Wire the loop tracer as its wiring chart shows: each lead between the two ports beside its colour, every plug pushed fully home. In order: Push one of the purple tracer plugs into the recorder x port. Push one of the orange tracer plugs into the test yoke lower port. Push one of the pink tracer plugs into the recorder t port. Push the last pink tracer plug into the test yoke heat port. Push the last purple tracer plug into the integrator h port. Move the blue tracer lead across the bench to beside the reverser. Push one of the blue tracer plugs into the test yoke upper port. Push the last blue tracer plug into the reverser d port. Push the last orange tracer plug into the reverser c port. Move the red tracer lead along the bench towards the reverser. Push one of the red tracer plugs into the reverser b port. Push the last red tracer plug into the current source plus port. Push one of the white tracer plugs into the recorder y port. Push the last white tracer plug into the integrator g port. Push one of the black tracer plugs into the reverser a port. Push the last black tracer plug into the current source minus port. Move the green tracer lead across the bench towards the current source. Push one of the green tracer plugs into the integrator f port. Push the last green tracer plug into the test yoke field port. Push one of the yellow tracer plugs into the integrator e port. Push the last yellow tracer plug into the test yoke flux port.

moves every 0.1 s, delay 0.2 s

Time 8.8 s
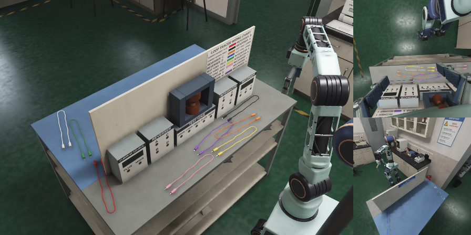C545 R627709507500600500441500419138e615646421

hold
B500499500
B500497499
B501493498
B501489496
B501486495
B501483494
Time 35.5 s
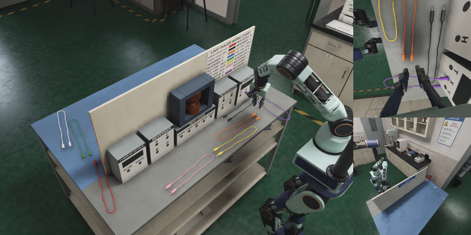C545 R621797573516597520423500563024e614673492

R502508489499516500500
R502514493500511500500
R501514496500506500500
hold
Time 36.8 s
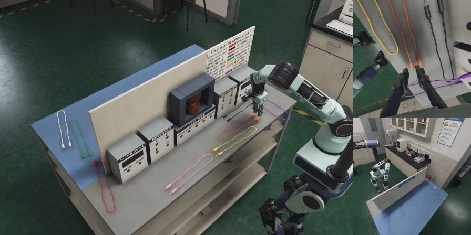C545 R620805565522597514446500584024e606682487

R499520499
R500519501
R505513503
R510506507
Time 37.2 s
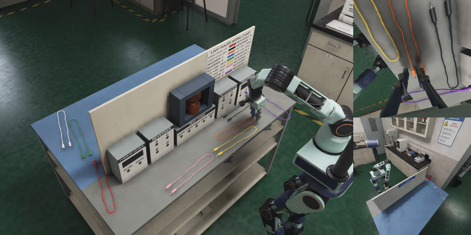C545 R618812563522597514446500584024e604686488

R511502506
R509501506
R507502505
R505503504
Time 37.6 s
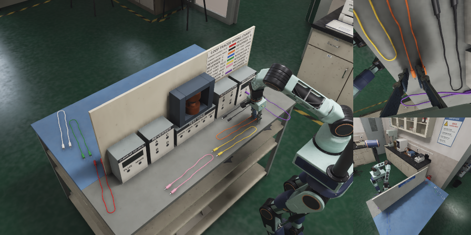C545 R621816565521597514446500584024e604687493

R504503502
hold
hold
hold
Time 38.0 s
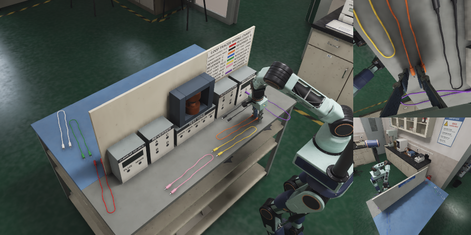C545 R623816567521597514446500584024e604686495

R502503501500500499490
R502503501500500499490
R502503501500500499490
R501502499500500500484
hold
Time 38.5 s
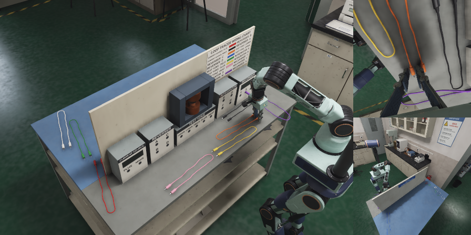C545 R623816567521597513446500584021e604687495

hold
hold
R500502500
R499499499
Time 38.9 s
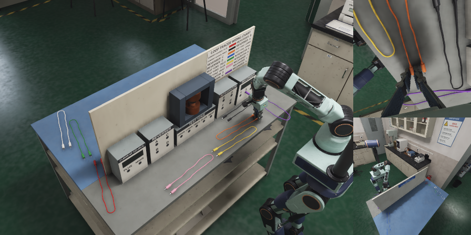C545 R624816567521597514446500584011e605687495

R498494498
R494483496
R490470494e503488477
R488457493
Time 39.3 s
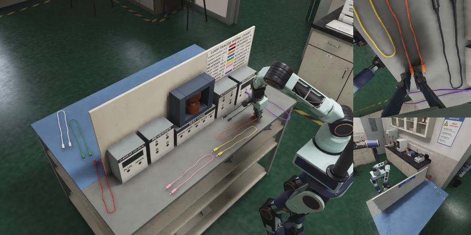C545 R623814566521597514446500584011e605686494

R489448494500500499500
R493442497500499499500
R497438501500498499500
R500438505500498499500
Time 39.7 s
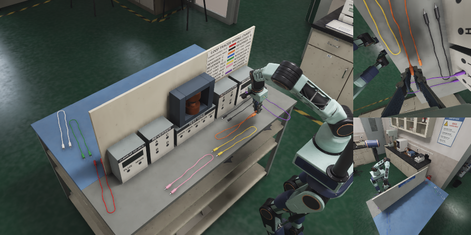C545 R618795564521597514446499584011e608678483

R501436508500497498500e519481486
R502438509501496497500e517484489
R502436511501494497500e519483492
R503438512501493497500e518485496
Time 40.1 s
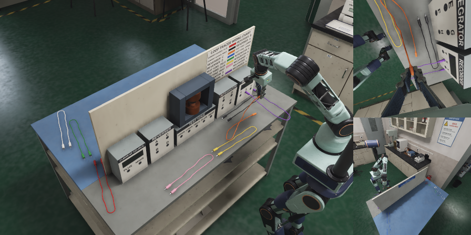C545 R618767566522596516442499581011e618667476

R503436514502492497500e518486498
R502437514502491497500e517488500
R502438514503491497500
R502436515504490496500
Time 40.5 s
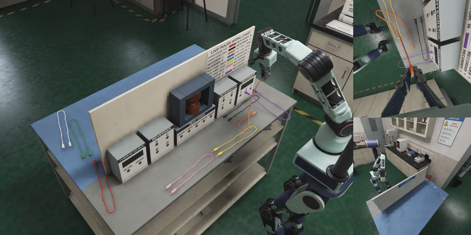C545 R619740571523595521434499575011e626660473

R501436513504489496500
R500437511504488496500
R500437510505487496500
R499437508506487496500
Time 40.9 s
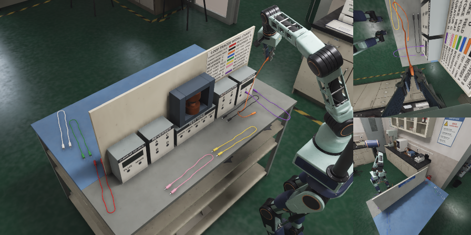C545 R620713576523593529423499563011e634655474

R497436506506487496500
R496438504506486496500
R495437502507486496500e507496505
R493439499507486497500e504498505
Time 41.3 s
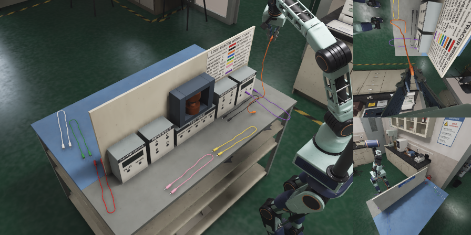C545 R619686579521589541412499547011e641652475

R489442496506486497500e503498508
R485452493506486498500e503499507
R481461490506486498500e504499502
R476475485505487499500
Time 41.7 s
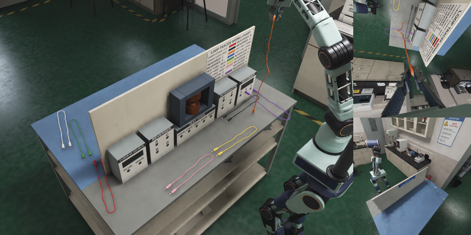C545 R615661578515583553404500527011e643650478

R471487481504487499500
R466495477504487500500
R461498473504487500500
R455500468503487500500
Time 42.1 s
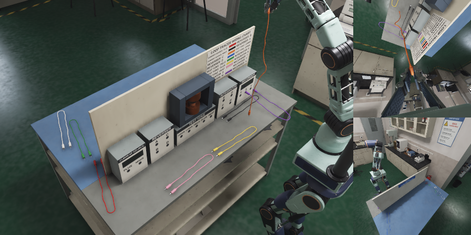C545 R604651571505579561400500508011e645650476

R450501465503487501500
R446501461504487501500e493504481
R444500459505486501500e489506481
R441501457505486501500
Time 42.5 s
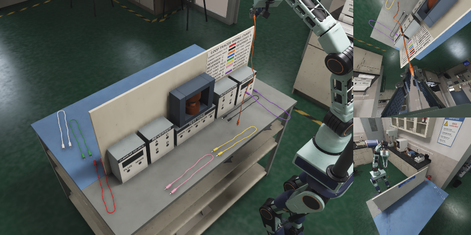C545 R584651557492576565401500488011e647649469

R440501456506486502500
R440501455506486503500
R440501454507485503500
R443501458507485504500
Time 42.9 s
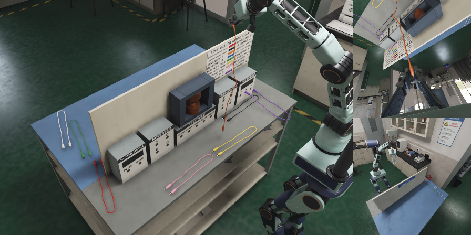C545 R559652538477569568405500468011e641653461

R444501458507485504500
R448500460507486505500
R451501463506486505500
R456501467505486505500e490509489
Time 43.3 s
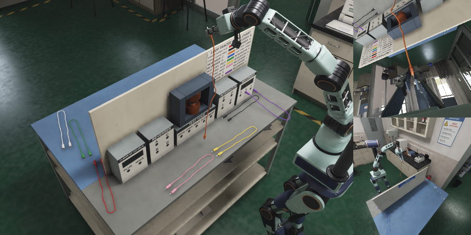C545 R534652519460561568414500449011e634658455

R463499472504487504500e492508492
R468499475504488504500e495504495
R473500480503489503500
R479500485502490502500
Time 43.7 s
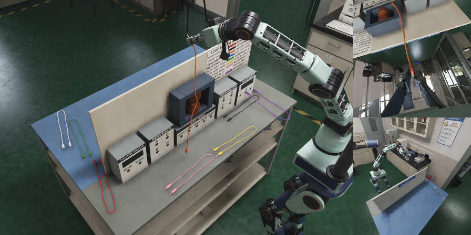C545 R516653505444553563425500433011e629662451

R485499488501491502500
R489499491500492501500
R493499494500494501500
R496500497500496500500
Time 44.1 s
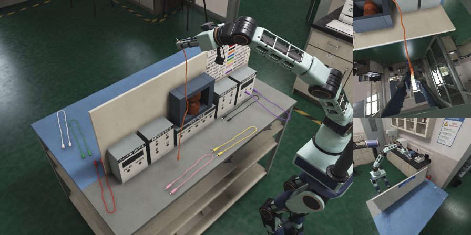C545 R507653499434550556435500424011e629663451

R498500498500497500500
R499500499500498500500
hold
hold
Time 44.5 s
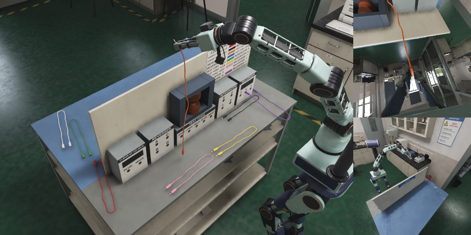C545 R506653498431550552440500420011e630661452

hold
B500501500
B500504500
B500509500
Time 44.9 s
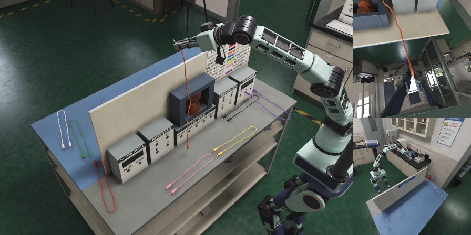C545 R506653498430550552440500420011e630661452

B500514500
B500518500
B500521500
B501524500
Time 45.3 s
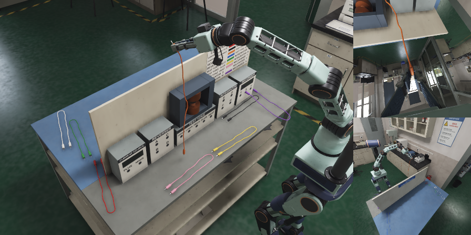C545 R502653495430550552440500420011e628661450

B501527500
B500530500
B500533500
B501535500
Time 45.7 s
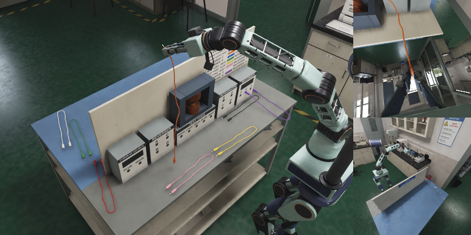C545 R494653488430550552440500420011e620661443

B501537500
B500537500
B500537500
B501538500
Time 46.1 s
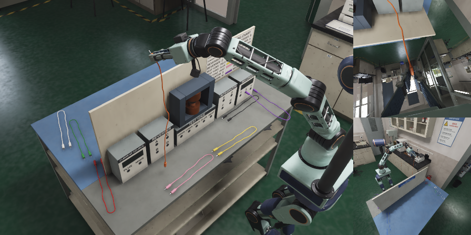C545 R482653478430550552440500420011e608661433

B501537500
B500536500
B500534500
B500533500
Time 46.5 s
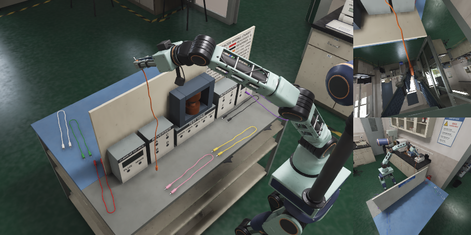C545 R469653467430550552440500420011e596661423

B501530500
B501528500
B500524500
B500521500
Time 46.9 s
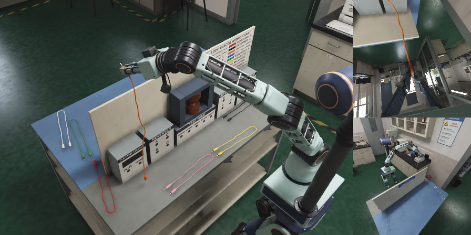C545 R459653458430550552440500420011e585661413

B500517500
B500513500
B500509500
hold
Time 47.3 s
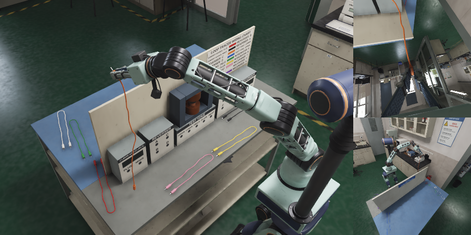C545 R453653453430550552440500420011e578661407

hold
hold
hold
hold
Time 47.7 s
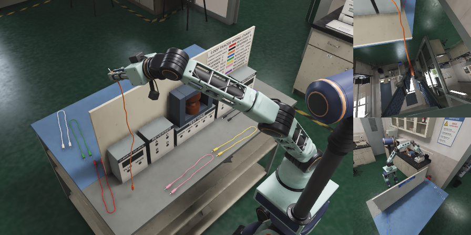C545 R451653451430550552440500420011e576661406

R500500500
hold
hold
hold
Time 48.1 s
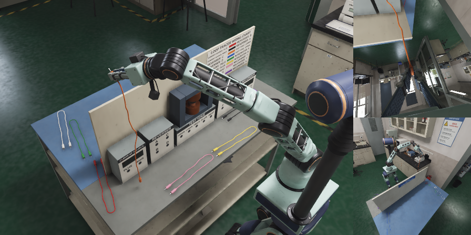C545 R451653451430550552440500420011e576661406

hold
hold
hold
hold
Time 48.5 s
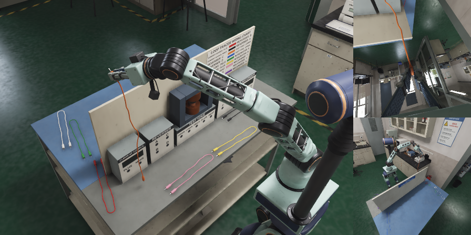C545 R451653451430550552440500420011e576661406

hold
hold
hold
hold
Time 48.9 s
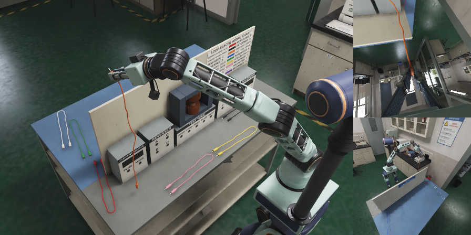C545 R451653451430550552440500420011e576661406

hold
hold
hold
hold
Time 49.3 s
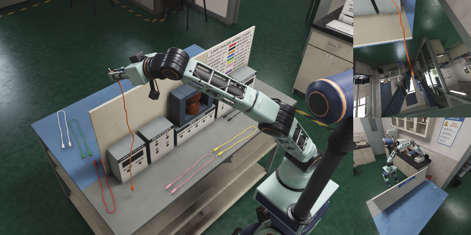C545 R451653451430550552440500420011e576661406

hold
hold
hold
hold
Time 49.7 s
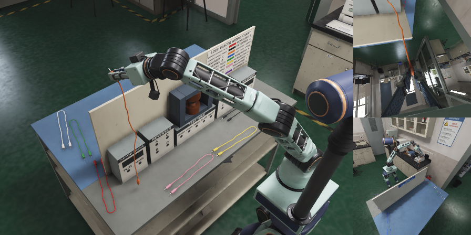C545 R451653451430550552440500420011e576661406

hold
hold
hold
hold
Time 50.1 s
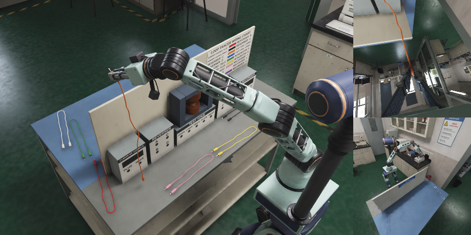C545 R451653451430550552440500420011e576661406

R500512499499501499500
R500525499498501498500
R502538500498502496500
R506544504497503495500
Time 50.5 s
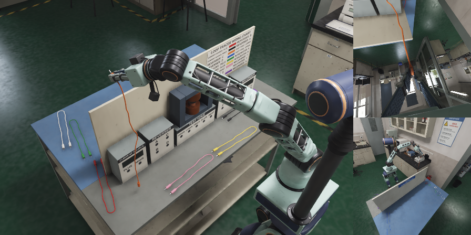C545 R451656451431551552440500420011e576661405

R512549509496503495500
R517551514495504494500
R522550517495504494500
R524547519495503494500e513494498
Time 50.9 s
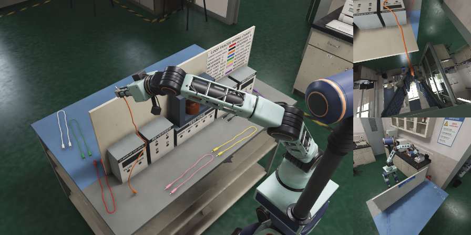C545 R455676454437558552437500423011e581660401

R526545521495503494500e511494500
R528545522495504494500e510494504
R528545523495505494500e508494506
R529544523495504494500e506494507
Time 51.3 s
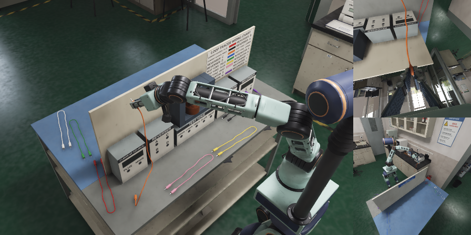C545 R465696462444566550433500426011e587657400

R530543523494504494500
R530542523494504494500
R530542523495503495500
R530543523495503495500
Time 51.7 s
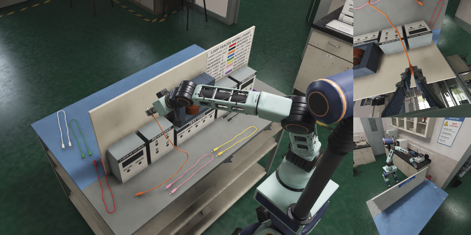C545 R478716472453574548429500430011e590654403

R530542523495503495500
R530541523495503495500
R530542523494503495500
R530541522494503495500
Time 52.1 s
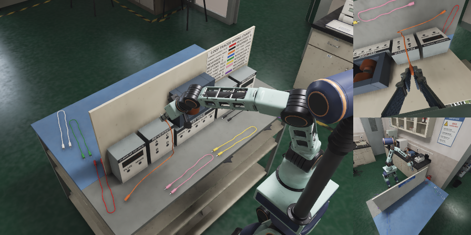C545 R491734483461581544426500433011e591652408

R530542522494504495500
R530543521494505495500
R530543520494505495500
R531545519493506494500
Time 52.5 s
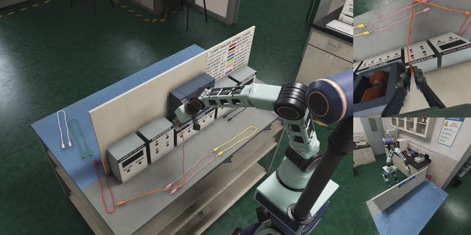C545 R504753492469587539422500437011e588652416

R529543518493506495500e480510520
R529544519493505495500e479511523
R529545519493503496500
R528545520494500496500
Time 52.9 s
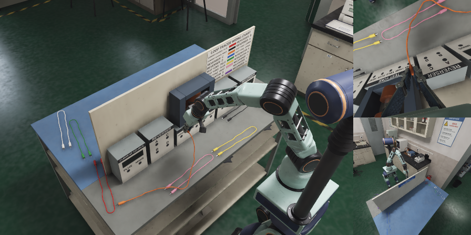C545 R517772500479592532417500444011e580655424

R524542521496496497500
R521540521497492498500
R513534522498491499500
R506527522499492500500
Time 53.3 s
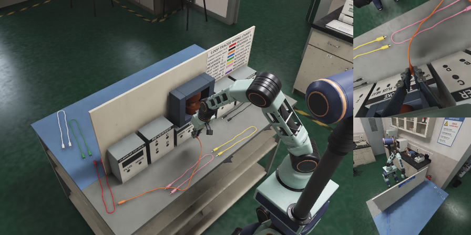C545 R528791509484596524418501442011e573660439

R498518518499494500500
R494511514
R495504508
R498501502
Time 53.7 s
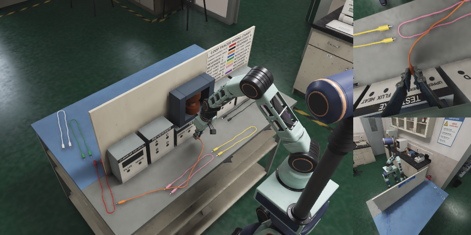C545 R529802518482596520425500434011e571666456

hold
R500500500500499500500
hold
hold
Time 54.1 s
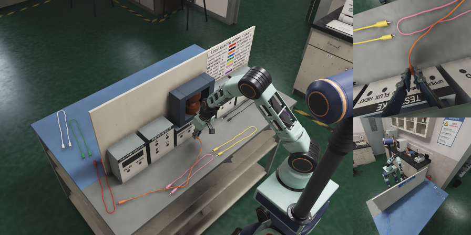C545 R529803519482596520425500434011e570667458

R498500502
R495499505
R494500507
R493500508
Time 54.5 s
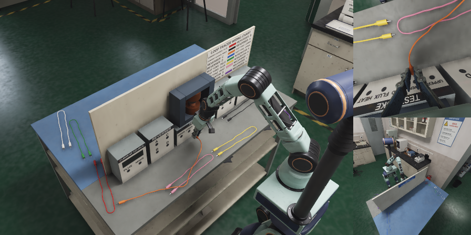C545 R528803520482596520425500433011e570668458

R493500508
R493500508
R494500508
R493500508
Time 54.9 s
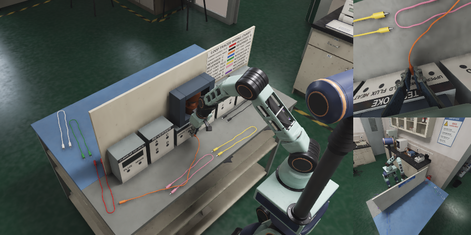C545 R525803523482596520425500433011e569670459

R493499508
R492500509
R491500510
R491500510
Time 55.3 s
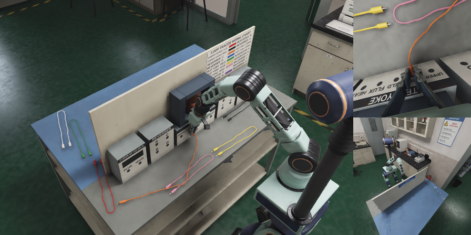C545 R523803525483597519425500433011e567672460

hold
hold
R496500504
R500500500
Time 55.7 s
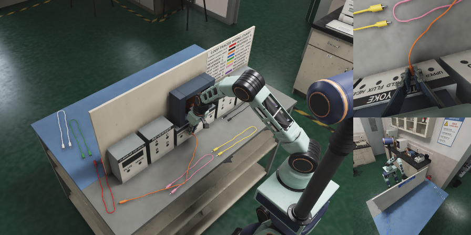C545 R522803526483597518426500433011e566673461

R501500498
R502500497
hold
R502499497500500500500
